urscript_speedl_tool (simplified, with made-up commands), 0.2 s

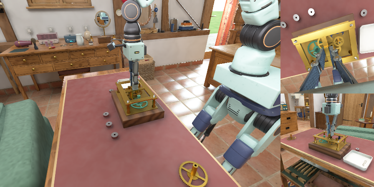R -29 295 571, 0 100 0, -33 0 94, 15. Base. Camera 428, -1 52 86, 100 1 0

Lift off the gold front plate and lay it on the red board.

speedl(in_tool([0.000, 0.000, -0.040, 0.00, 0.00, 0.00]), a=5)
rq_move(241)
set_base([0.000, 0.000, 0.00])
